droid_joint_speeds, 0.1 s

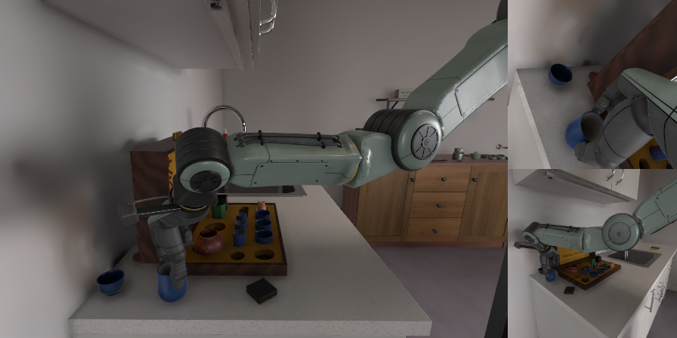R joints -21 48 46 -35 -83 74, 796 151 54, 0 0 -100, 61 -80 0, 29, tips 20 23 149, 19 88 150, 8 53 80, -13 50 72. Torso joints 737. Base. Camera 628 582 354, 3 -97 -23, -100 -3 0

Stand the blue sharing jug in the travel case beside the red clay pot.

[-0.03, -0.11, 0.47, 0.01, -0.31, -0.18, 0.88, 0.000, 0.000, 0.000, 0.000, 0.000, 0.000, 0.000, 0.000, -0.013, 0.000, 0.008, -0.019, -0.001, 0.000, 0.000, 0.00]
